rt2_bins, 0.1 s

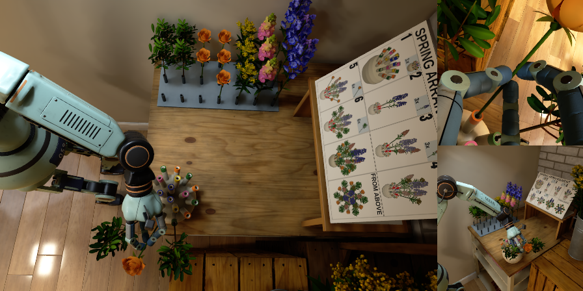R 442 -331 204, 6 -75 -66, -99 3 -12, 9, tips 0 -7 143, 11 9 147, -14 9 148. Base. Camera 589 -324 955, 4 32 -95, 100 1 4

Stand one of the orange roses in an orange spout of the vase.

0 128 129 127 128 128 128 255 128 128 128 128 128 128 128 128 128 128 128 128
